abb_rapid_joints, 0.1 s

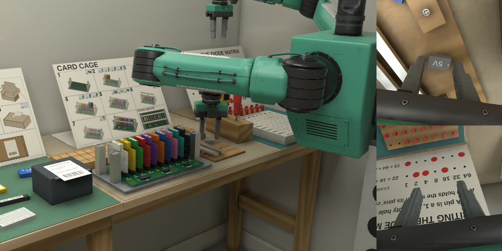R joints 122 41 -111 68 -68 100 -143, 683 -363 347, 0 0 -100, 21 98 0, 50. L joints 91 13 -103 102 -92 77 41, 501 -38 36, 1 0 -100, -73 -68 0, 41. Torso joints 568. Base. Camera -333 1298 549, 54 -79 -29, -82 -58 3
T_ROB_R: MoveAbsJ [122.2,40.7,-111.2,68.2,-68.3,99.7,-143.0], vmax, fine, tool0;
T_ROB_R: g_MoveTo 50.5;
T_ROB_L: MoveAbsJ [91.0,13.3,-103.3,101.5,-92.4,76.8,41.4], vmax, fine, tool0;
T_ROB_L: g_MoveTo 40.6;
Set_torso [567.7];
Set_base [0.0,0.0,0.0];

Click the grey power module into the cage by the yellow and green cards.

T_ROB_L: MoveAbsJ [90.1,13.1,-103.9,101.1,-93.4,76.1,41.2], vmax, fine, tool0;
Set_base [0.0,0.1,0.0];
